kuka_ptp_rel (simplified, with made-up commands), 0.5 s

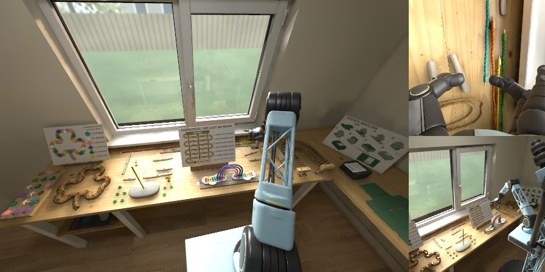R joints 26 53 -10 81 40 46 -54, 794 -365 99, 27 22 -94, 96 -15 24, 50, tips 0 -37 159, 30 125 157, 0 35 161, -30 124 158. Torso joints 504. Base. Camera 24 188 905, 75 -14 -65, -19 -98 0

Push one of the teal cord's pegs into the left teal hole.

PTP_REL {A1 -3.54, A2 3.78, A3 -0.99, A4 -2.90, A5 0.58, A6 -12.56, A7 -1.55}
GRIP(49.3)
SET_ring({ring_x 0.0, ring_y 0.9, ring_z -1.0})
